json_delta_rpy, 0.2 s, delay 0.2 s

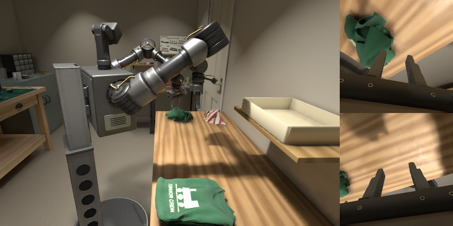R 482 -202 265, 8 -1 -100, -63 -78 -4, 50. L 561 138 155, 11 22 -97, -99 0 -11, 40. Base. Camera -172 -943 566, 51 79 -34, 85 -53 2

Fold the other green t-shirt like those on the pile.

{"left": {"position": {"x": 9.2, "y": 1.9, "z": -13.5}, "rotation": {"roll": 2.7, "pitch": 0.9, "yaw": -6.4}}}
